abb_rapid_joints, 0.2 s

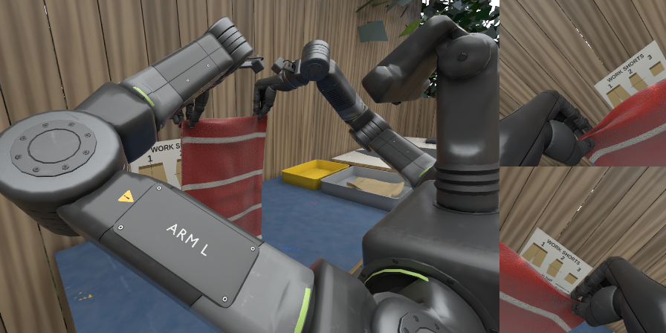R joints 120 30 -59 96 55 -99 53, 556 -129 450, 45 1 -89, 89 0 45, 1, tips 15 34 125, 25 48 125, 3 51 126, -13 47 122, -27 49 109. L joints 129 31 -73 95 62 -91 59, 555 108 449, 45 0 -89, -89 0 -45, 4, tips 15 -29 124, 22 -49 125, 3 -48 126, -13 -47 122, -28 -49 109. Torso joints 197. Base. Camera 15 406 491, 71 -65 -26, -68 -73 -3
T_ROB_R: MoveAbsJ [119.7,30.5,-58.6,96.1,54.9,-98.6,52.9], vmax, fine, tool0;
T_ROB_R: g_MoveTo 0.9;
T_ROB_R: Set_thumb [14.8,33.7,125.2];
T_ROB_R: Set_index [24.7,48.0,124.9];
T_ROB_R: Set_middle [2.6,51.3,126.1];
T_ROB_R: Set_ring [-12.6,46.6,122.1];
T_ROB_R: Set_little [-27.1,49.1,109.1];
T_ROB_L: MoveAbsJ [129.4,31.1,-72.8,95.3,62.5,-91.2,59.4], vmax, fine, tool0;
T_ROB_L: g_MoveTo 4.3;
T_ROB_L: Set_thumb [15.4,-29.4,124.0];
T_ROB_L: Set_index [21.7,-49.4,125.4];
T_ROB_L: Set_middle [2.9,-48.1,126.2];
T_ROB_L: Set_ring [-12.8,-46.7,121.7];
T_ROB_L: Set_little [-27.8,-48.5,109.2];
Set_torso [197.3];
Set_base [0.0,0.0,0.0];

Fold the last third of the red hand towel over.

T_ROB_R: MoveAbsJ [119.9,30.4,-58.5,95.9,55.0,-98.7,52.7], vmax, fine, tool0;
T_ROB_R: g_MoveTo 0.0;
T_ROB_R: Set_thumb [17.8,64.0,113.0];
T_ROB_R: Set_index [18.8,34.0,118.0];
T_ROB_R: Set_middle [4.2,42.5,121.5];
T_ROB_R: Set_ring [-12.6,46.5,122.0];
T_ROB_R: Set_little [-27.0,49.1,109.1];
T_ROB_L: MoveAbsJ [129.6,31.0,-72.7,95.0,62.4,-91.3,59.1], vmax, fine, tool0;
T_ROB_L: g_MoveTo 0.5;
T_ROB_L: Set_thumb [17.5,-53.4,115.9];
T_ROB_L: Set_index [19.5,-34.4,118.4];
T_ROB_L: Set_middle [4.6,-39.8,121.4];
T_ROB_L: Set_ring [-12.7,-46.6,121.7];
T_ROB_L: Set_little [-27.7,-48.5,109.2];
Set_base [0.1,0.0,0.0];
